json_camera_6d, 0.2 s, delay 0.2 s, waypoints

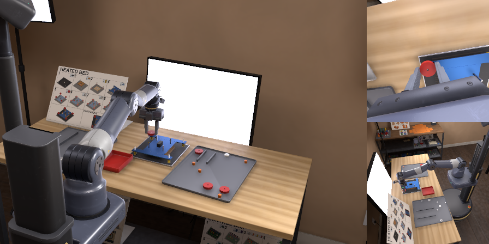R -156 47 2109, -4 91 41, 97 14 -22, 38. Base. Camera 976, 3 -91 -42
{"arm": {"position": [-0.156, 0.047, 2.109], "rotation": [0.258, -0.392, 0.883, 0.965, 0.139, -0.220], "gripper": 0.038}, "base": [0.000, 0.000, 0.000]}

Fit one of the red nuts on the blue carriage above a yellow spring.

{"arm": {"position": [-0.156, 0.048, 2.109], "rotation": [0.655, -0.292, 0.697, 0.755, 0.297, -0.585], "gripper": 0.000}, "base": [0.000, 0.000, 0.000]}
